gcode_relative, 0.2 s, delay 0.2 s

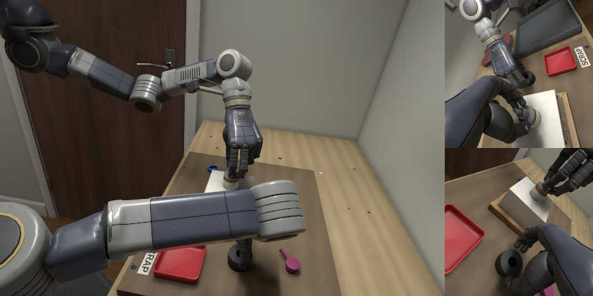R 605 -197 59, 0 0 -100, 10 99 0, 52, tips 15 13 124, 24 80 125, 6 79 125, -10 43 56, -22 41 51. L 592 -39 149, 0 0 -100, -17 99 0, 25, tips 15 -27 124, 24 -66 125, 6 -68 125, -10 -40 66, -21 -39 60. Base. Camera 500 -583 514, 10 86 -49, 99 -7 8

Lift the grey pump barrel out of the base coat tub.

T1 G91 G1 X-0.2 Y-0.4 Z10.0 A0.0 B0.0 C0.0 S66.1
T1 M100 (ring) 0.1 0.8 3.4
T1 M100 (little) 0.8 -0.9 3.3
T2 G91 G1 X0.0 Y0.0 Z0.0 A0.0 B0.0 C0.0 S12.3
T2 M100 (thumb) -0.9 -2.4 0.0
T2 M100 (index) 0.0 3.2 0.1
T2 M100 (middle) 0.0 2.6 0.0
